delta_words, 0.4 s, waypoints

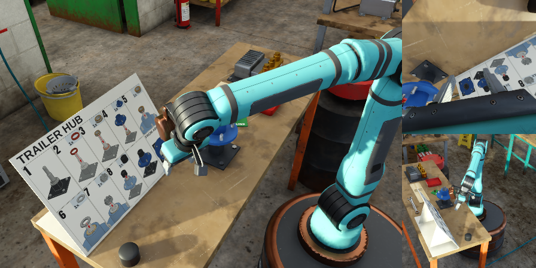R -62 647 628, -21 94 29, -80 1 -60, 64. Base. Camera 1644, 0 65 76, 100 1 0

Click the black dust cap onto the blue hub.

R left 54 down 28 near 95 tipaway 5 ccw 39 tipleft 8 B500500500
